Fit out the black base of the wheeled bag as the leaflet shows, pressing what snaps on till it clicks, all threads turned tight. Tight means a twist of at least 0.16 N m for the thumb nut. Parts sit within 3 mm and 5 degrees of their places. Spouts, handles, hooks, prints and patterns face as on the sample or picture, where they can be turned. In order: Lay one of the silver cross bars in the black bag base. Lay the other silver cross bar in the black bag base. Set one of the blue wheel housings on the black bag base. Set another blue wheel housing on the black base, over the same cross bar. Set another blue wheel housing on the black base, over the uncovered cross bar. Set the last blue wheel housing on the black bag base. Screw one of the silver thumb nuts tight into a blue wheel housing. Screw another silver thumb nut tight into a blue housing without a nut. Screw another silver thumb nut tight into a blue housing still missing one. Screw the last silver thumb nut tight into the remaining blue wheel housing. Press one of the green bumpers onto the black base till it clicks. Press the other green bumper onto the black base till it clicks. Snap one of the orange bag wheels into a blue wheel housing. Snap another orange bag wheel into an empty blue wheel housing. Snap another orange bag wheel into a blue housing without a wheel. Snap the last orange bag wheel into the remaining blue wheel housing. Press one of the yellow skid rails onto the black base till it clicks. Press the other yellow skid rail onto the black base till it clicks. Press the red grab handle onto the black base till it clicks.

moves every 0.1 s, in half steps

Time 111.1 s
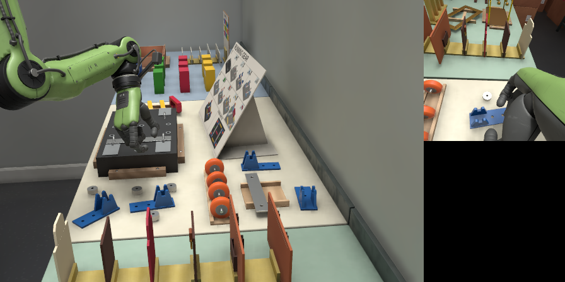C523 R468610498540591509472522407024t517520607i517573608m506544574r490540566e416559458

B566501520
R501500503 B565501520
B562501519
B555501517
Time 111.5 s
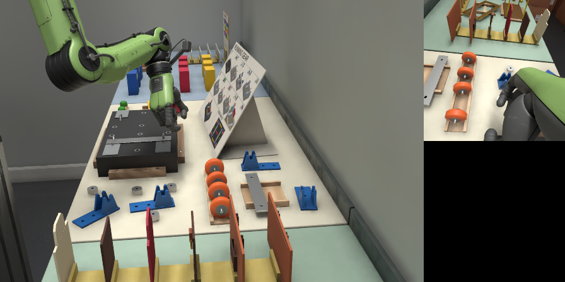C523 R482610525540591511477522405024t517520607i517573608m506544574r490540566e434559485

B547501515
B537501512
B526500507
B514500503
